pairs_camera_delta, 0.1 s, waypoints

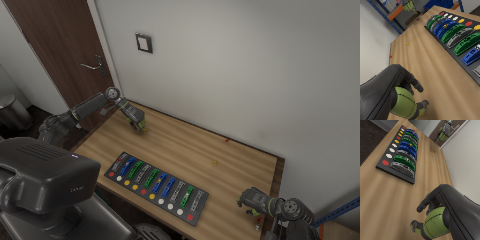R 249 341 749, -2 62 78, -72 -56 42, 9, tips 15 29 124, 15 64 126, 6 43 74, -10 40 66, -21 39 60. L -221 48 1020, 7 70 71, -90 -27 35, 9, tips 15 -30 124, 15 -64 126, 7 -43 74, -10 -40 66, -22 -39 59. Base. Camera 883, -1 -67 -74

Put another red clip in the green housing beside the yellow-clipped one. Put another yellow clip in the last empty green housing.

R: position x=+55 y=+16 z=-9 rotation rx=-0.8 ry=+2.0 rz=+2.2 grip=-1 thumb thumb_x=+0 thumb_y=-1 thumb_z=+0 index index_x=+0 index_y=+1 index_z=+0 middle middle_x=+0 middle_y=+0 middle_z=+0 ring ring_x=+0 ring_y=+0 ring_z=+0 little little_x=+0 little_y=+0 little_z=+0 | L: position x=+19 y=-27 z=+30 rotation rx=+0.0 ry=+0.1 rz=-1.2 grip=-1 thumb thumb_x=+0 thumb_y=+0 thumb_z=+0 index index_x=+0 index_y=+0 index_z=+0 middle middle_x=+0 middle_y=+0 middle_z=+0 ring ring_x=+0 ring_y=+0 ring_z=+0 little little_x=+0 little_y=+1 little_z=-1 | base forward=+0 left=+0 turn_left=+0.0
